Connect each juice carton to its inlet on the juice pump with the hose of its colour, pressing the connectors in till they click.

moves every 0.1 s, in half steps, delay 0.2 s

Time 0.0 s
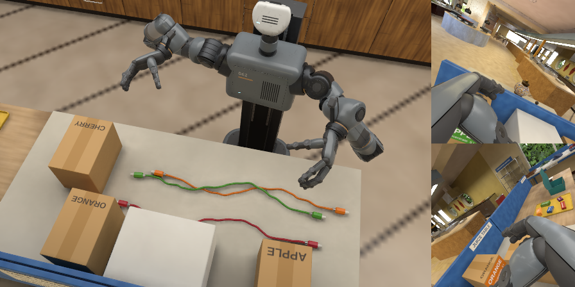C558 R439740457494530405400503508096t517487622i529606624m506607625r482607621e438783562 L560732375410540481481503598096t517513622i529394624m506393625r482393621e642793426

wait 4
B495500494
B485500479
R500498506 L499498504 B474501462
B469501454
B473501463
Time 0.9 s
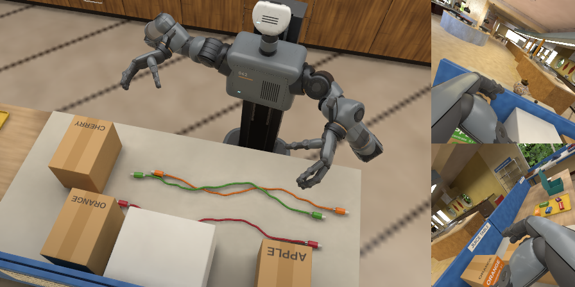C558 R438740464490530405401503511096t517487622i529606624m506607625r482607621e442783573 L556733377410540485484503599096t517513622i529394623m506393625r482393621e639793427

B486500483
R502502486 L503506488
R499504480
hold
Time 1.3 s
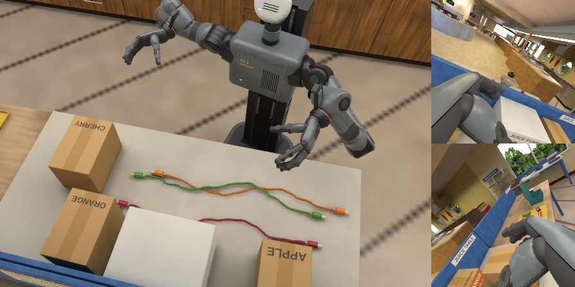C558 R437740487481529406402503520096t517487622i529606623m506607625r482607621e449783588 L547731390409540492494504600096t517513622i529394623m506393625r482393621e635793428

hold
hold
hold
hold
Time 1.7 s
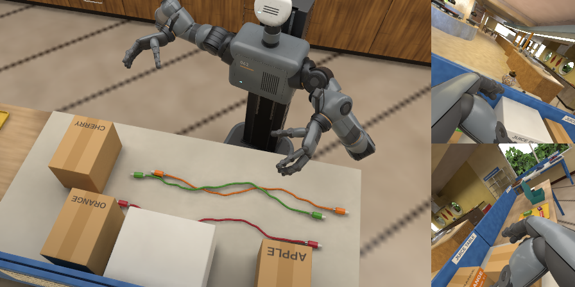C558 R437740484482530406402503519096t517487622i529606623m506607625r482607621e449783587 L548732388409540492493503600096t517513622i529394623m506393625r482393621e635793428

hold
hold
hold
Lr500501500
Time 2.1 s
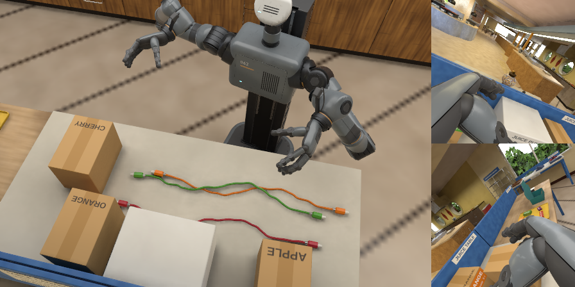C558 R437740484482530406402503519096t517487622i529606623m506607625r482607621e449783587 L548732387409540492493503600096t517513622i529394623m506393625r482393621e635793428

Lr502518501
Lr504547491
Lr505562462
Lr503545447
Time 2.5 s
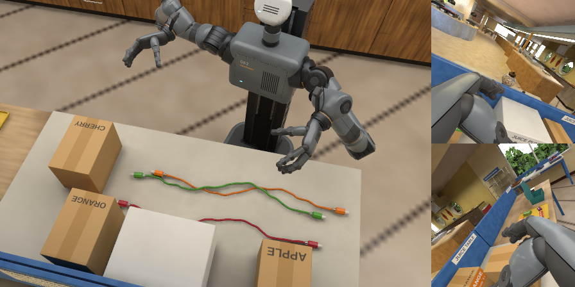C558 R437740484482530406402503520096t517487622i529606623m506607625r482607621e449783587 L548732387409540492493503600096t517513622i529394623m506393625r483404622e635793428

hold
hold
Lr500500494
hold
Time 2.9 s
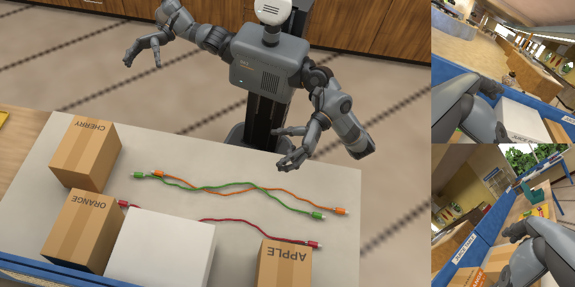C558 R437740484482530406402503520096t517487622i529606623m506607625r482607621e449783587 L548732388409540492493503600096t517513622i529394623m506393625r487460570e635793428

Rr500499500
Rr502482501
Rr504452490
Rr505438462
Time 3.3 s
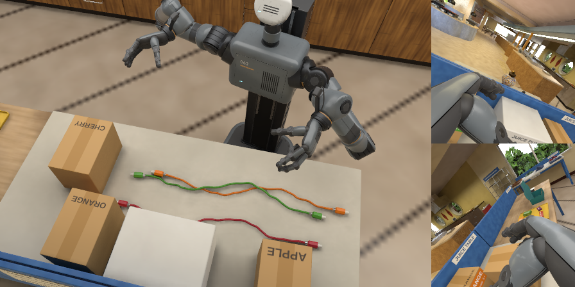C558 R437740484482530406402503520096t517487622i529606623m506607625r482602622e449783587 L548732388409540492493503600096t517513622i529394623m506393625r487460567e635793428

Rr503456451
Rr501482462
Rr500497480
Rr500500492
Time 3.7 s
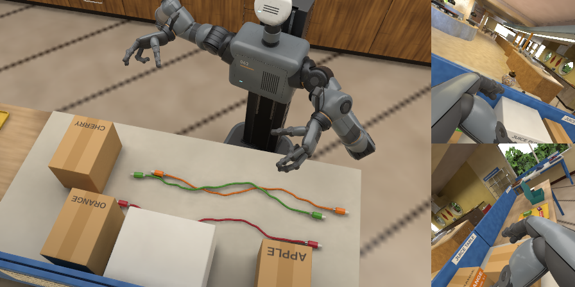C558 R437740484482530406402503520096t517487622i529606623m506607625r487541576e449783587 L548732388409540492493503600096t517513622i529394623m506393625r487460567e635793428

R499500498t500502501i500498501m500498500r500500495 Lt500498501i500502501m500502500
R501506484500494491500t500507502i499493501m500492500 L501506497498500496500t500493502i499507501m500508500
R502516466500488480500t500511502i499489501m500488500 L502512495498500492500t500489502i499511501m500512500
R501524449498482468500t500510501i499488500m500488500 L503520492499500487500t500490501i499512500m500512500
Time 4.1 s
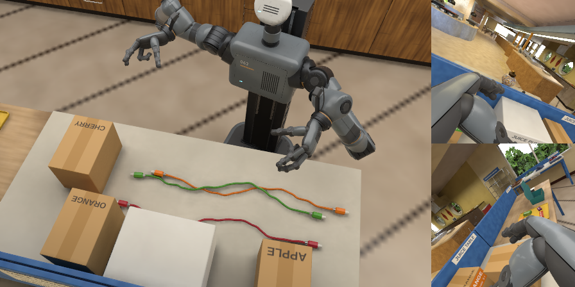C558 R437741483484530406402505518096t517490623i529603624m506604625r487540567e448782587 L548733387409541492493504600096t517511623i529397624m506396625r487460567e636793428

R502530437497478460500t500512500i499489500m500488500 L505524491498500486500t500488500i499511500m500512500
R501534431497480455500t500510500i500495500m500490500 L506526489496500482500t500490500i500505500m500510500
R501538431498482453500t500504500i500495500m500495500 L507528488495500480500t500496500i500505500m500505500
R499542432499484450500t500501500i500499500m500499500 L509532487496500478500t500496500i500504500m500503500
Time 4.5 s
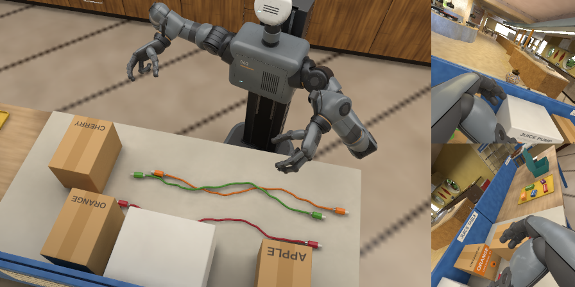C558 R438747470506530405405532504069t517504624i527589625m506589625r487540567e445778584 L549738385414550491493506600068t517496624i527411625m506411625r487460567e638792429

R496542435498488448500t500508500i500496500m500497500r500500499 L510536489495500476500t500493500i500504500m500503500r500500499
R494544439495492447500t500500499i500498500m500498500r500500501 L510536489495500476500t500500499i500501500m500502500r500500501
R492546444493496448500t500502500i500498500m500498500r500500501e493476485 L512536488495500476500t500499500i500502500m500502500r500500501
R492546449493500446500 L514536487497500475500i500501500m500499500
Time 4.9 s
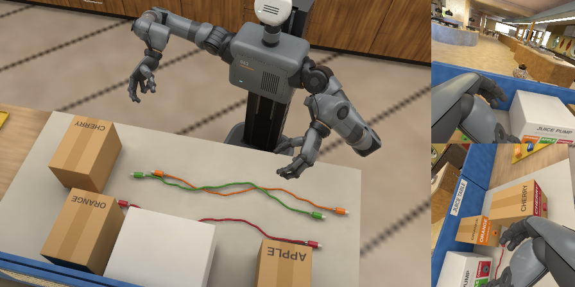C558 R438755455525521406424565495060t517509624i527586625m506585625r487540566e441771579 L551745383424564489495511599059t517491624i527415625m506415625r487460566e641790430

R491546451491502447500 L513538490497502475500i500499500
R490546454489504448500 L514538491497502475500i500499500m500499500r500500499
R489546457487506449500 L514536491497502475500
R489544461487510449500 L515536491497502475500
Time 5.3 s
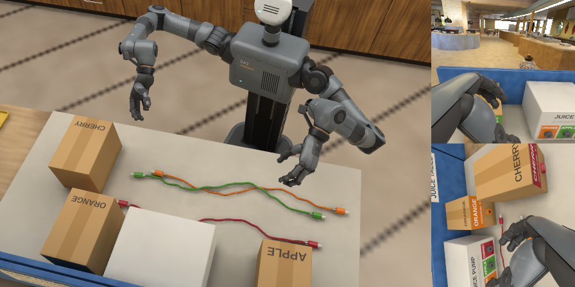C558 R436764444529504405454588490060t517508624i527585625m506585625r487540567e440768576 L554754380437577488498514599060t517491624i527415625m506415625r487460567e644788432

R490542465485512449500 L515536491497502475500
R494540468483512450500 L516536492497500475500
R497538470482514451500 L515538493497500475500
R498534472482514451500e496534491 L515538495498502477500
